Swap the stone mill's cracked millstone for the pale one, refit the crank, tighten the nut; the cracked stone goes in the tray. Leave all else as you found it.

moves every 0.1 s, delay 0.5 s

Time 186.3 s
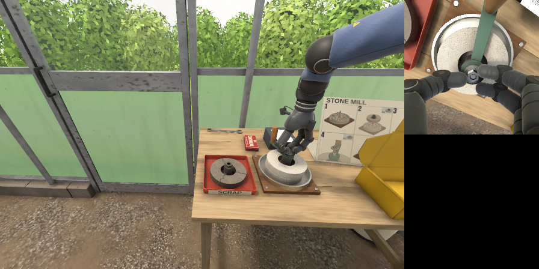C533 R583599374500600500592500538011t500483659i515517660m485516660e635463289 E507532

Rt500503499i500498499m500499499
Rt500506498i500497497m500498498
R498499498500507500500t500507497i500496496m500497497e509509503
R498499499500526500500m500496497e524527507
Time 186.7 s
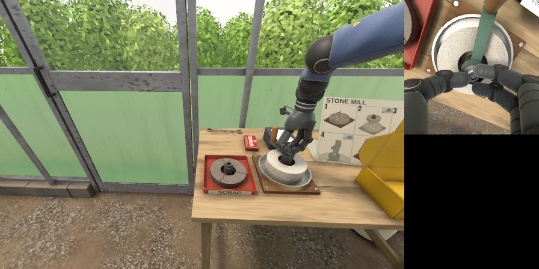C533 R583599374500600500592500538004t500485659i515513661m485511660e635463289 E507532

R499499500500542500500t500506497i500493496m500496498
R500499500500547500500
R499499500500547499500
R500499500500548499500
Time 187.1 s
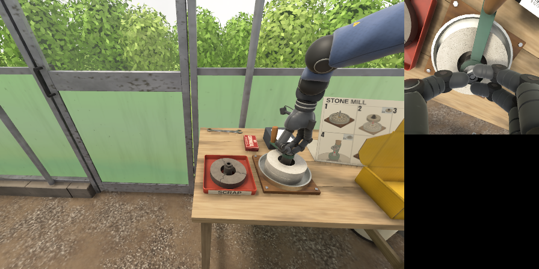C533 R583599374500600500592500538003t500485658i515511661m485509660e635463289 E507532

R500499500501548499500e508511503
R500499500501548499500
R501499499500548500500e507511503
R501499499500547500500
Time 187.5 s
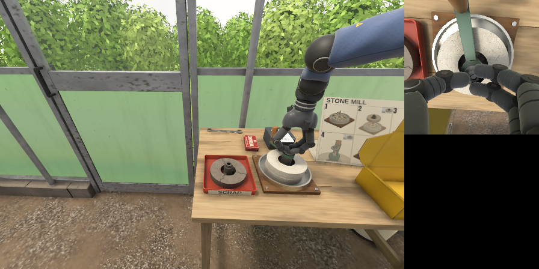C533 R582599375499600500599500487001t500486659i515512661m485508659e643472291 E507532

R501499499500548499500
R501499499500548499500e506510503
R501499499500547500500
R501499498500548500500e507510501
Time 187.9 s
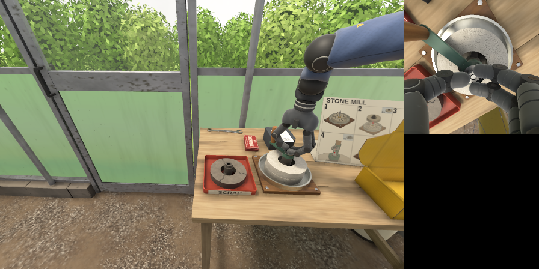C533 R583599375500600500565500424001t500486659i515512661m485507659e646477292 E507532

R501499498500548500500
R501499498500547499500
R501499497500547499500e506509502
R501499497500548500500
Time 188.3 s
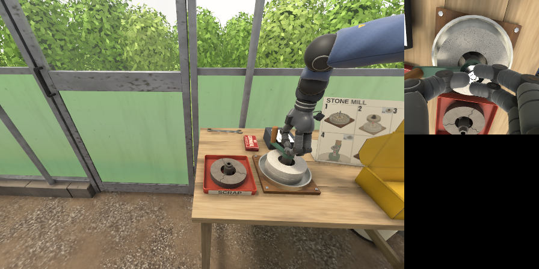C533 R583599375500600500499500400001t500486659i515511661m485507659e649481293 E507532

R500499497500548500500e506509501
R500499497500548500500
R500499496500547499500e504509502
R499499496500548499500e504508501
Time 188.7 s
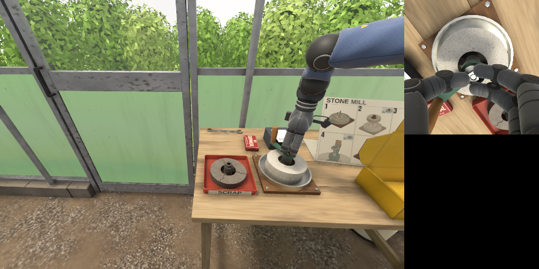C533 R584599375500600500434500425001t500486659i515512661m485507659e652485294 E507532

R499499497500548500500e504508502
R498499497500547500500
R498499497500548499500e504509503
R498499497500548499500
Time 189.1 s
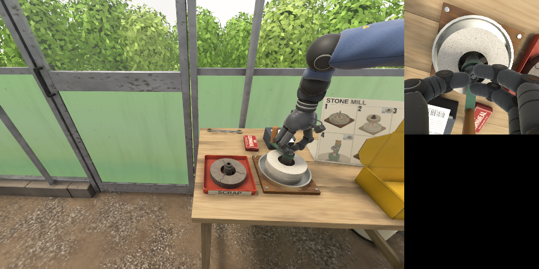C533 R584600375499600500401499488001t500486659i515512661m485508659e654488294 E507532

R498499498500547500500e503508502
R497500498500547500500
R497499499501548500500e503507502
R497499501501548500500t500505497i500497499m500498499
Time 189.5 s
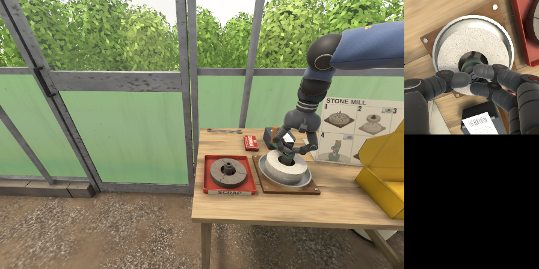C533 R584600374500600500418500557001t500486659i515511661m485508659e655491295 E507532

R498498501500538500500
R499498501500520500500m500498500
hold
hold
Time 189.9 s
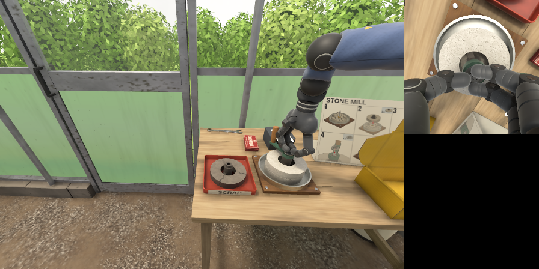C533 R584600374500600500475500597000t500488658i515507658m485505658e656494296 E507532

hold
R500497501500497500500i500499500e497493498
R500496501500494500500t500501499i500504501m500504501e495487496
R500496501500487500500t500494500i500511501m500511501e494485495
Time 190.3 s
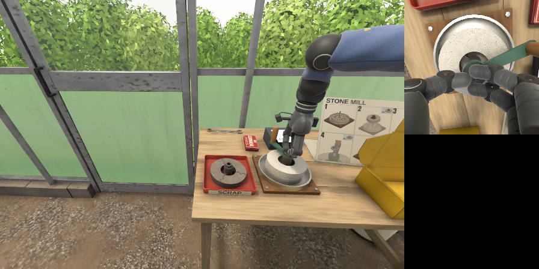C533 R583600374500600500527500596000t500488658i515506658m485505658e657497297 E507532

R500496501501479500500t500491501e496489496
R500497500501467500500t500491501i500513501m500512501e498493497
R500498499500457500500t500496500i500507501
R500498499500452500500e498496498
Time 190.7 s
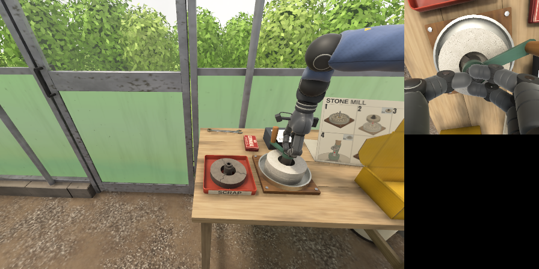C533 R583600374500600500528500596000t500488658i515505658m485504658e657495296 E507532

R500499499500451500500i500500501
R500499499500452500500e497494498
R500498500500452500500
R499498501500453500500e496494499
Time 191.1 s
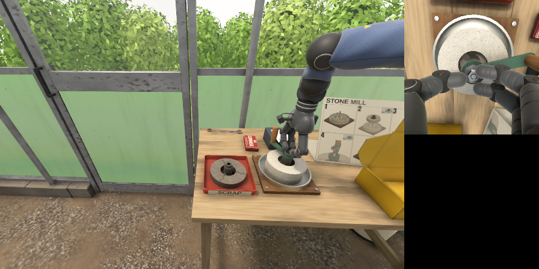C533 R583599374500600500497500600013t500480659i515516659m485515659e655490294 E507532

R499499500500455500500
R499498500500455500500e500502501
R500498500500454500500
R499499501500453500500
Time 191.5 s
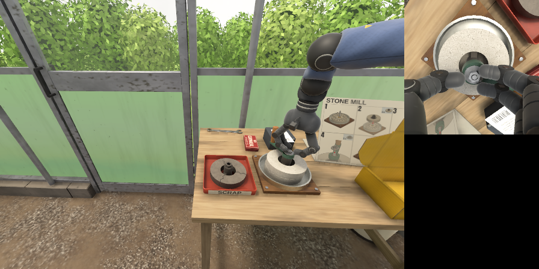C533 R584599374500600500431500572018t500479658i515519660m485519660e653487293 E507532

R498499501500453500500e495493501
R498498500500452500500
R498497500500451500500e494492499
R499499500500452500500
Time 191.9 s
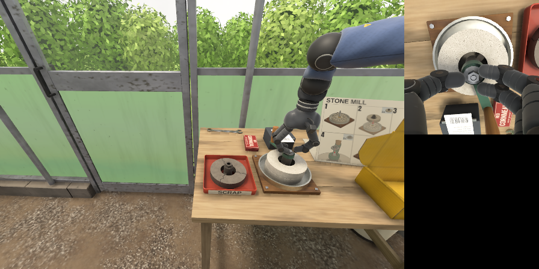C533 R584599374500600500401500511018t500479658i515519660m485519660e652485293 E507532

R498499500500452500500e495493500
R498498500500452500500
R497498499500452500500e494492499
R498499499500452500500
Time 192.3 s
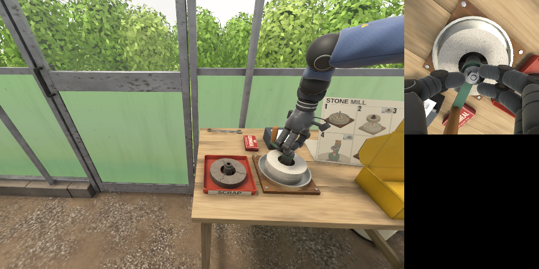C533 R584599375500600500418500443018t500479658i515519660m485520660e650483293 E507532

R498499499500452500500e494492499
R498498499500453500500
R498498498500452500500e493492499
R498499498500452500500
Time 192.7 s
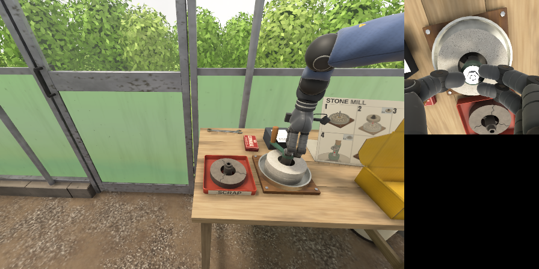C533 R584599375500600500468500405018t500479658i515519660m485520660e647479292 E507532

R498499498500452501500e494492498
R498499498500452501500
R498500498500452500500
R499500498500452500500e491492499
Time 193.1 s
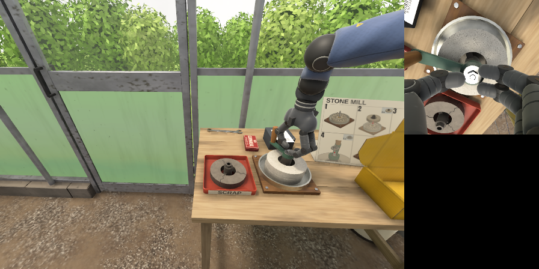C533 R583599375500600500539500408018t500479658i515519660m485520660e644474292 E507532

R499499498500452500500
R499498498500459500500
R500499498500476500500
R499499499500492500500
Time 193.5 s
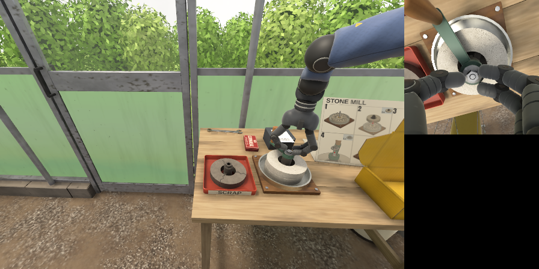C533 R583599375500600500594500466018t500479658i515519660m485520660e641470291 E507532

hold
hold
R499498500500515500500t500505500i500495500m500495500e512514504
R499498500500529500500e513515504
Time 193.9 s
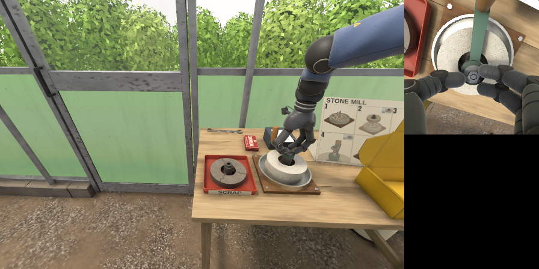C533 R583600374500600500594500533018t500479658i515519660m485520660e637466290 E507532

R500500500500535500500t500505500i500495499m500495500
R499499500500532499500t500503500i500495499m500495500
R498498499500520499500t500499500i500495500m500495500
Rt500498500i500495500m500495500
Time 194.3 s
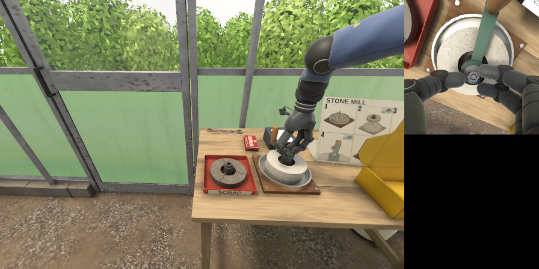C533 R583600374500600500592500540018t500479658i515519660m485520660e637466290 E507532

R499499499i500501500m500495500
Rt500501500i500499499m500500499
Rt500504499i500498499m500499499
R498499499500503500500t500507497i500495498m500498498
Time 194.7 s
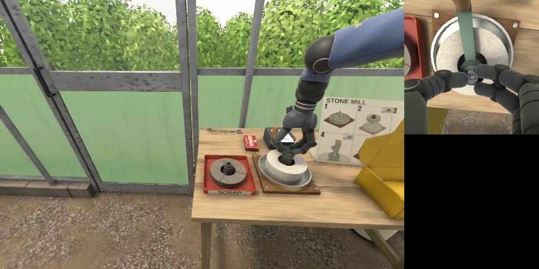C533 R583600375500600500600500495007t500484658i515514660m485514660e641471291 E507532

R498499500501520500500t500506497i500494497m500497498e504505501
R499499500501539500500i500494497
R500499500500548500500e509511503
R500498500500549500500t500506497m500497499
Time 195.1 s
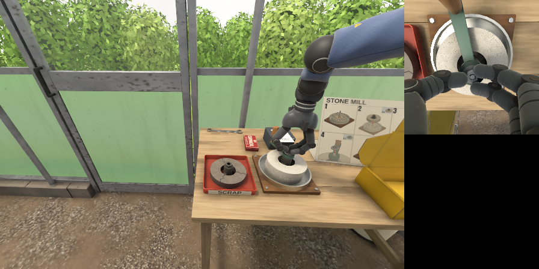C533 R583600375500600499599500489005t500483658i515512660m485509659e641471291 E507532

R500499499500549499500i500495498
R501499499500549499500i500496499m500497500e508512503
R501499498500549500500t500506497
R501499498500549500500e509511501
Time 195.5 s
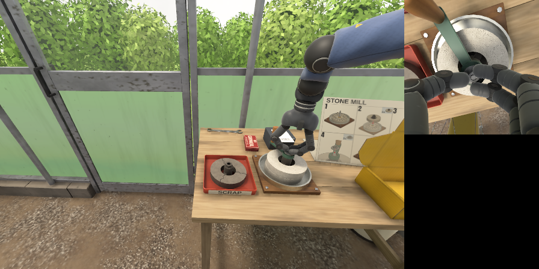C533 R583600375500600500592500460002t500485658i515511660m485509659e643473291 E507532

R501499498500549500500i500498499
R501499497500549499500
R501499497500550499500e507511502
R500499497500549499500
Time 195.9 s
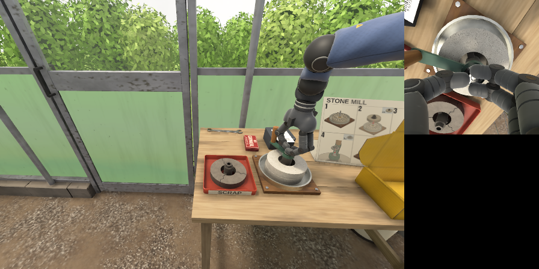C533 R583600375500600500532500405000t500486658i515506658m485506658e646477292 E507532

R500499497500548500500e507511502
R500499497500549500500
R500499496500548499500e506510502
R499499496500547499500t500507497i500498499m500497499e506509501
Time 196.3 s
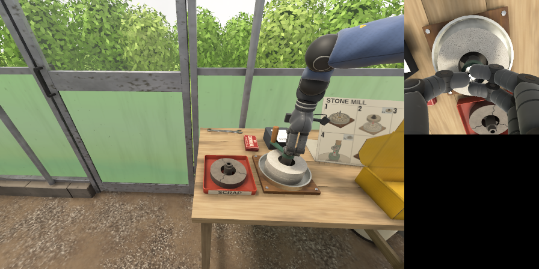C533 R584600375500600500459500409000t500486659i515506658m485505658e649481293 E507532

R498499496500546500500e506510501
R498499497500547500500e506510501
R498499497500547500500
R497499497500547500500e505509502
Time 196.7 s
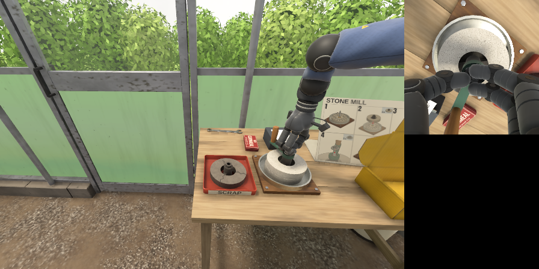C533 R584600375500600500409500459000t500486658i515505658m485506658e652485293 E507532

R497499498500547500500t500506497i500498500
R496499498500547499500
R496499499500547499500e503508503
R496499499501547500500e502506502
